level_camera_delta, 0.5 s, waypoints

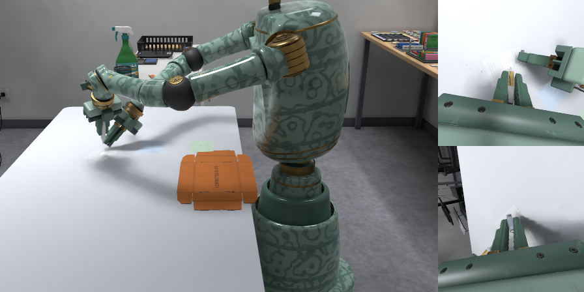R -384 617 1596, -63 70 -32, 54 70 47, 10. L -382 551 1528, -17 90 39, 81 -10 58, 12. Base. Camera 1405, 0 37 93, 100 0 0

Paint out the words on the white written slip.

R593467538499491500491 L596476539499503496488 B500500500
